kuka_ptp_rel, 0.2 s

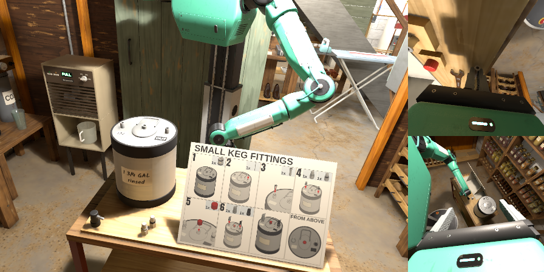R joints 85 38 -27 141 -72 89 7, 319 -80 749, 24 71 -66, 93 3 37, 110. L joints 24 46 -75 96 -145 94 -8, 337 365 35, -23 48 -85, -91 -42 0, 7. Torso joints 863. Base. Camera 1149 655 687, -75 -44 -49, -54 84 8

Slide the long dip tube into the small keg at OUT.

L: PTP_REL {A1 0.53, A2 1.53, A3 0.60, A4 3.18, A5 0.98, A6 1.49, A7 0.31}
L: GRIP(0.0)
